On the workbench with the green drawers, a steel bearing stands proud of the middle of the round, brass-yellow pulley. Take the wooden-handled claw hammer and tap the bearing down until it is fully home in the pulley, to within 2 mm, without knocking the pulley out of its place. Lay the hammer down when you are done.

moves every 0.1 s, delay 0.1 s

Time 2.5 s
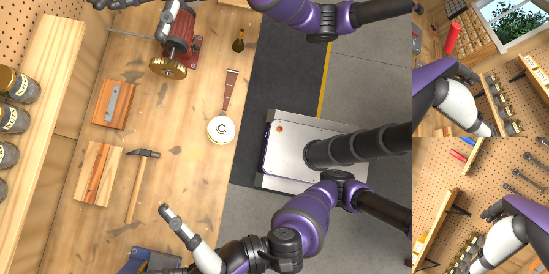C581 R454631346443488418418504556168t526481716i537682718m507683719r478684713l451681680e612725397 L465654212413487547549489587168t526519716i537318718m507317719r478316713l451319680e625747244

hold
hold
hold
L501500499i501500500r500508501l500501500
R502500499 Li503500500m502500500r500548497l502526510
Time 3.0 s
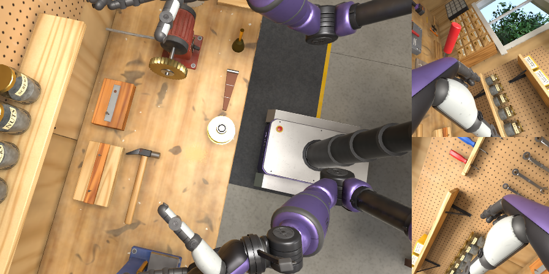C581 R453631346443488419418504557168t526481716i537682718m507683719r478684713l451681680e612725396 L465654212413487547548489587168t526519716i537318718m507317719r478316713l451319680e625747246

Li504500500m503500500r502602459l509579502
Lm503500500r504597415l513606459
Lm502500500r508550416l510576419
Lr502507454l507525429
Lr500500485l501500471
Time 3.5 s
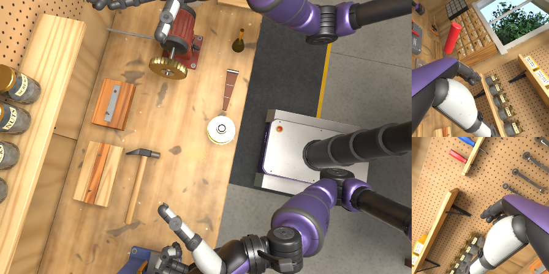C581 R454631345443488419418504557168t526481716i537682718m507683719r478684713l451681680e612725396 L465654211413487547548489587168t526519716i541318718m511317719r483429625l463435623e625747246

Lr500500496l502501495
Rt504502501i500503499 Lr500500496l501500497
Rt547531504i501511496m500511499r500503499 Lr500500497l500498495
Rt594583486i505538480m500535494r498520493l497505497
Rt595630451i508558460m500565475r495545479l491514491
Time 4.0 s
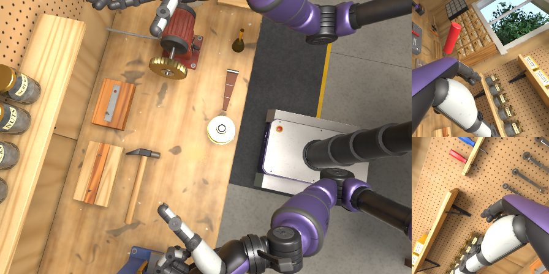C581 R454631345443488419418504557165t559500720i537690715m507691719r478686712l451681680e612725396 L465654211413487547548489587168t526519716i541318718m511317719r483429616l463432605e625747246

Rt537648422i508554458m501558472r493553470l484525480
Rt480614431i505532470m501542470r494537475l484528474
Rt461562462m501520482r497517485l489518482
Rt480519489i501502497m500510490r499508491l495508490
Rt492503500i499480513m500492507r500501498l499501498
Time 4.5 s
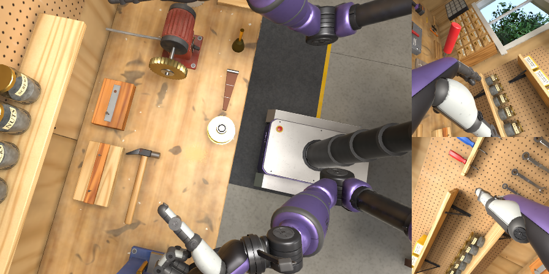C581 R454631346443488419418504557055t609675633i546746676m508765682r470745679l433710656e612726395 L465654211413487547548489587168t526519716i541318718m511317719r483429616l463432604e625747246

Rt503496503i496439521m500450528r502474517l501490508
Rt506492506i495410509m500412523r505430525l507458521
Rt511491504i497426491m501407503r505415508l511428513
Ri499464489m501439486r504429489l510430494
Ri500490495m500471489r502461487l505457486
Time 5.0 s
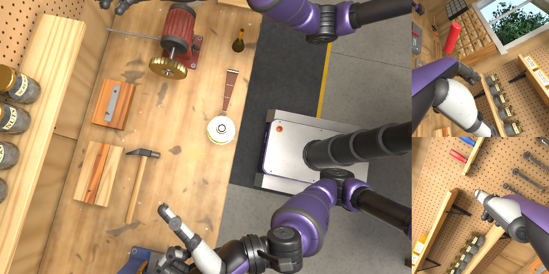C581 R454631345444488418417504556000t611670637i541647688m508664702r475663695l441648673e612725397 L465654211413487547548489587168t526519716i541318718m511317719r483429616l463432604e625747246

Rt501498502i500496497r501483494
Rl501495498
R503501496501500500500 L500502500499501500500t500494502i501510501m500507500
R506505489502501497500l500499499e495494508 L498507502497502499500t500488502i501515501m500512500e491507474
R510510481504502495500e494492514 L495512503494504498500t500489501i500513500m500512500e492513451
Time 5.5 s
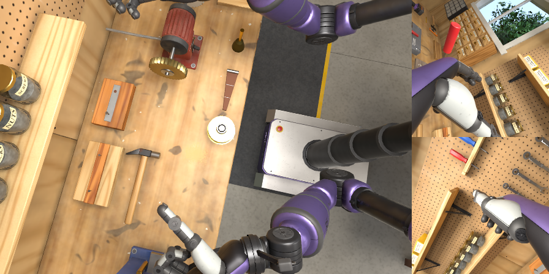C581 R454631345443489418418504557000t613667639i541641684m508647694r477637685l444620660e612725396 L464654212413488548549490587166t527515717i541325720m511321719r483429616l463432604e625747245

R512513474506503493500e493490519 L493516504491505497500t500489500i500511500m500512500e491513435
R514514469507502493500e491485524 L491517506490507497500t500491499i500512500m500512500e490511424
R516519464507502492500e488481529 L490521507488508496500t499489500i500512500m500512500e488506425
R518524459507502491500e486477531 L488523508486509495500t499489500i500512500m500512500e485500431
R518528457507502492500e485476529 L488525509485509494500t500488500i500512500m500512500
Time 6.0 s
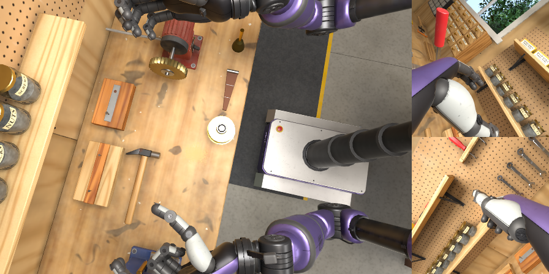C581 R461640330436504423424509564000t613667639i541641684m508647694r477637685l445620659e611723403 L459664216418502557557502582126t526496718i541346719m511342719r483429616l463432604e625754214

R518531457506502493500e485476526 L488523508485509494500t500489500i500512500m500512500
R518536459502503496500e490482521 L489523508484509494500t500490500i500512500m500512500
R517539462499503499500e501499504 L489521508484508494500t500490500i500512500m500512500
R516545465495502503500e518523484 L491520507484508494500t500490500i500512500m500512500
R515549468491501506500e534538473 L492518507484508493500t500490500i500512500m500512500
